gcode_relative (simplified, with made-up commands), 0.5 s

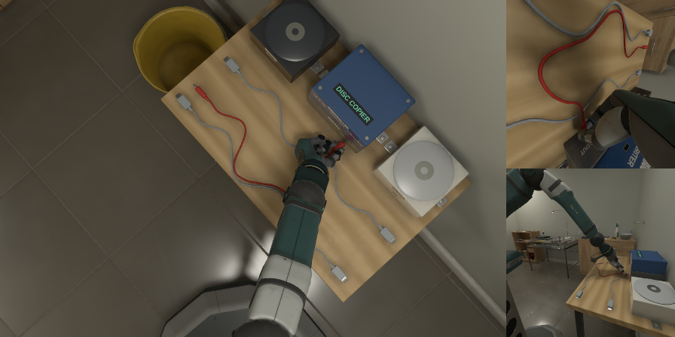R 25 -657 26, -60 -54 -59, 80 -39 -46, 0, tips 17 36 124, 16 56 126, 6 45 62. Base. Camera 135 -430 1373, 3 -9 -100, -94 -35 1

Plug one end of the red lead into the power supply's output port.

G91 G1 X-4.4 Y0.5 Z3.6 A0.1 B0.4 C0.0 S0.0
